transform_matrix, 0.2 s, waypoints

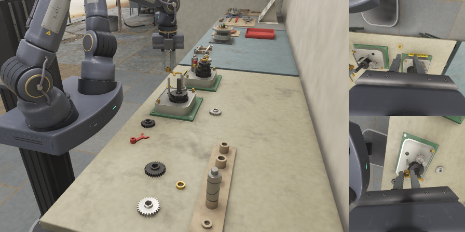R 373 154 1021, 0 0 -100, 93 38 0, 18. L 285 376 1065, 0 0 -100, 1 100 0, 33. Base. Camera 679 -784 1358, -25 84 -49, 96 29 0
right matrix: -0.377 0.926 0.001 0.373 0.926 0.377 0.001 0.154 0.000 0.002 -1.000 1.021; gripper: 0.018
left matrix: -1.000 0.006 0.003 0.285 0.006 1.000 -0.001 0.376 -0.003 -0.001 -1.000 1.065; gripper: 0.033
base: 0.000 0.000 0.000

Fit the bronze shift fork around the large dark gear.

right matrix: -0.380 0.925 0.002 0.373 0.925 0.380 0.004 0.162 0.002 0.003 -1.000 1.016; gripper: 0.000
